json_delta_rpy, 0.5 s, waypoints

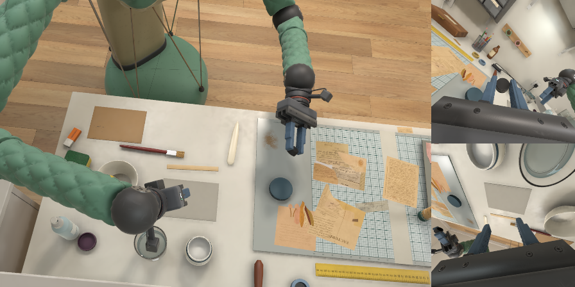R 744 -439 148, -10 48 -87, -49 -79 -38, 55. L 840 -117 150, 67 -74 -6, -61 -59 53, 27. Camera 962 -574 1020, -27 32 -91, 65 76 7

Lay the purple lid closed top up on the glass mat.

{"right": {"position": {"x": -54.4, "y": -153.3, "z": -63.7}, "rotation": {"roll": -13.1, "pitch": 6.8, "yaw": 24.4}, "grip": 0.54}, "left": {"position": {"x": 6.8, "y": 17.3, "z": -58.7}, "rotation": {"roll": 29.0, "pitch": 1.2, "yaw": 0.5}, "grip": 0.21}}
